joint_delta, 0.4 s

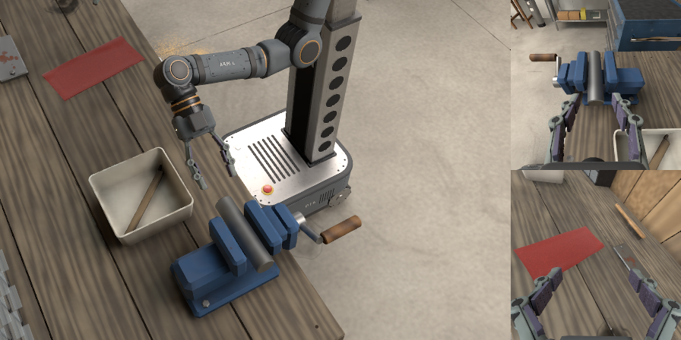R joints 1 37 90 80 -55 100, 567 -288 1018, 59 55 -59, 79 -52 32, 106. L joints 19 13 88 -40 -100 76, 512 474 1066, 0 79 -61, 100 0 1, 56. Torso joints 882. Camera 785 1091 2050, -29 -49 -82, -87 50 1

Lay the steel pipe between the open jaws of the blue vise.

L510488523479474475539
